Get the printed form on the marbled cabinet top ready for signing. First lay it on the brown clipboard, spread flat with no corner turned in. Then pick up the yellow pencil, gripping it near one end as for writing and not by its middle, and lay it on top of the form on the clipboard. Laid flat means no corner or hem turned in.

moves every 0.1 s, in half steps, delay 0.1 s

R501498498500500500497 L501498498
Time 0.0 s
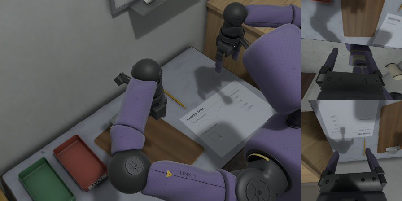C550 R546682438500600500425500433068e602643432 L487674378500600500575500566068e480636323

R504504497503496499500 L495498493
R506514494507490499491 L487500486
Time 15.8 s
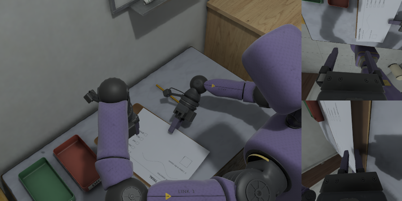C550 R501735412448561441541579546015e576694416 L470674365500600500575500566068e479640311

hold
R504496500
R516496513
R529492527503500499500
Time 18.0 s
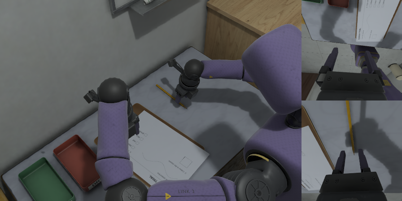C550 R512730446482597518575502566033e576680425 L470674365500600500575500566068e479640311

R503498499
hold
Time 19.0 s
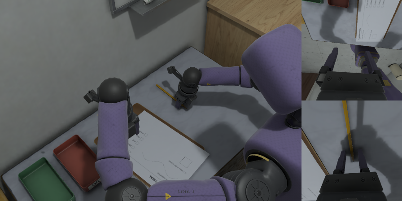C550 R512739446483597520575500566030e574683423 L470674365500600500575500566068e479640311

R503498499500500500470
hold
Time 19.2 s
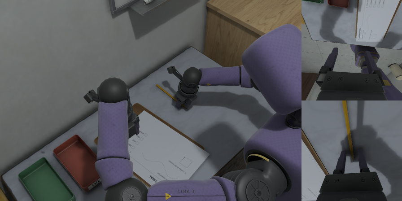C550 R512739446483597520575500566023e574683423 L470673365500600500575500566068e479640311

hold
hold
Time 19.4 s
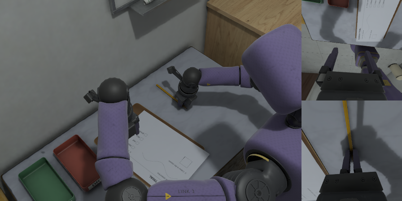C550 R512739446483597520575499566007e574683423 L470674365500600500575500566068e479640311

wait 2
R504482497
R503462495
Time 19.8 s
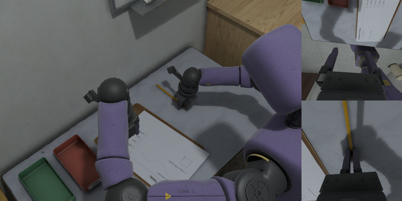C550 R512739446483597520575499566007e574683423 L470674365500600500575500566068e479640311

R498448478499498502500
R491444457499496502500
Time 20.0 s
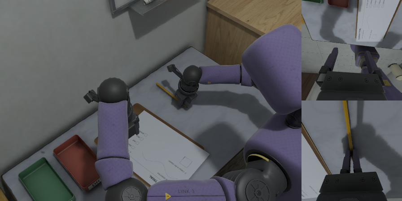C550 R512737446483597520575499566007e574681424 L470674365500600500575500566068e479640311

R486464429500496500500
R480486406500494500500
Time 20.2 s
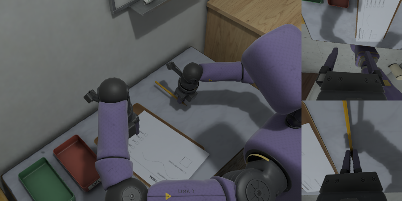C550 R510729441482596519574500567007e575680425 L470674365500600500575500566068e479640311

R476498396498492499500
R475500394498492499500
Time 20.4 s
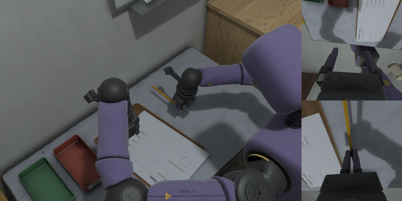C550 R508728432482596520573500569007e573680424 L470674365500600500575500566068e479640311

R478500393500492500500
R478500393500492500500
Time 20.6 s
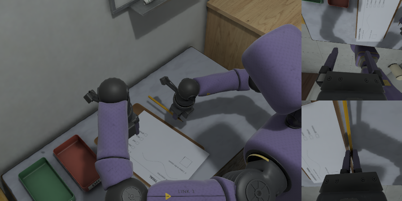C550 R505728420482597519571500571007e569682421 L470674365500600500575500566068e479640311

R478502397498494499500
R479508407497494501500
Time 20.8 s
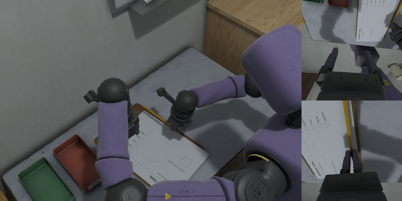C550 R502728408481596519569499573007e565683417 L470674365500600500575500566068e479640311

R488524437499494502500
R496540469
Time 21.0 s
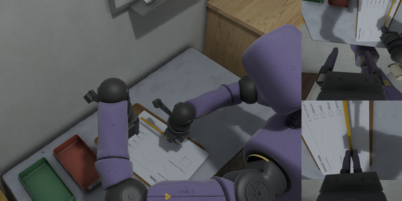C550 R500729398481597518567500574007e560685412 L470674365500600500575500566068e479640311

R499540488
R501532498
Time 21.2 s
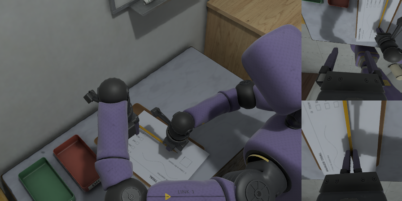C550 R499733394481597517566500575007e559687410 L470674365500600500575500566068e479640311

R503518499
hold
